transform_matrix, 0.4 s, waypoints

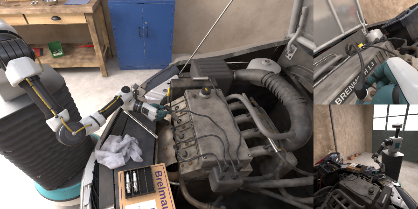R 461 -548 798, 82 -50 -28, -46 -86 20, 7, tips 15 30 124, 17 60 125, 7 45 63, -10 43 56, -22 42 51. Camera -25 -915 1454, 52 48 -71, 68 -74 0
matrix: 0.339 -0.463 0.819 0.461 0.032 -0.864 -0.502 -0.548 0.940 0.196 -0.278 0.798; gripper: 0.007; thumb: 0.015 0.030 0.124; index: 0.017 0.060 0.125; middle: 0.007 0.045 0.063; ring: -0.010 0.043 0.056; little: -0.022 0.042 0.051

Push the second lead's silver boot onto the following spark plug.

matrix: 0.343 -0.464 0.817 0.464 0.032 -0.863 -0.504 -0.550 0.939 0.199 -0.282 0.793; gripper: 0.000; thumb: 0.023 0.059 0.112; index: 0.021 0.032 0.112
